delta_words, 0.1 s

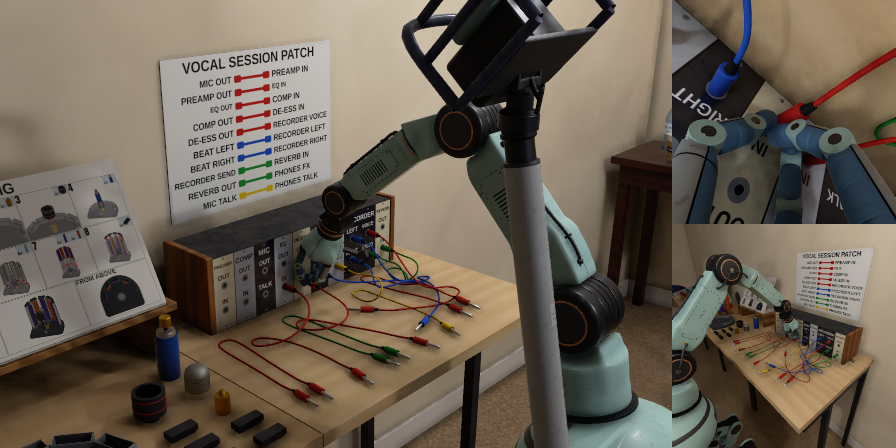R -66 727 1671, -33 89 33, -52 12 -84, 3, tips 0 -15 146, -4 -4 138, -1 8 147. Base. Camera 782, 0 33 94, 100 0 0

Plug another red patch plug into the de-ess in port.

R right 3 up 8 near 3 tipaway 0 close 2t500499500i501501501m499500500
